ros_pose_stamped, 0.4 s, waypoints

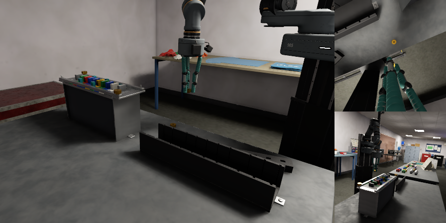R 497 -178 178, 0 -1 -100, 77 -63 1, 23. Base. Camera 893 591 408, -34 -87 -36, -93 36 2
pose: {position: {x: 0.4970, y: -0.1781, z: 0.1784}, orientation: {x: 0.904, y: 0.427, z: 0.000, w: 0.003}}
gripper: {position: 0.0235}
base: {forward: 0.0000, left: 0.0000, turn_left: 0.000}

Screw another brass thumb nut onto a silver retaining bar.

pose: {position: {x: 0.5142, y: -0.1799, z: 0.2744}, orientation: {x: 0.813, y: 0.583, z: -0.003, w: -0.002}}
gripper: {position: 0.0001}
